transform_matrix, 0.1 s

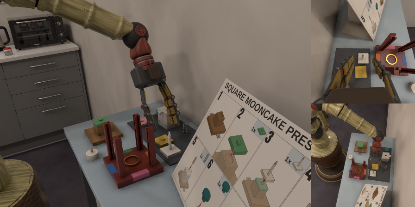R 615 -115 102, 13 -46 -88, -96 -28 0, 63. Camera 422 -817 486, 22 89 -41, 96 -27 -7
matrix: 0.243 -0.961 0.133 0.615 -0.843 -0.277 -0.462 -0.115 0.481 0.000 -0.877 0.102; gripper: 0.063

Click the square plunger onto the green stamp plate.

matrix: 0.244 -0.961 0.134 0.617 -0.843 -0.278 -0.461 -0.122 0.480 -0.001 -0.877 0.087; gripper: 0.036
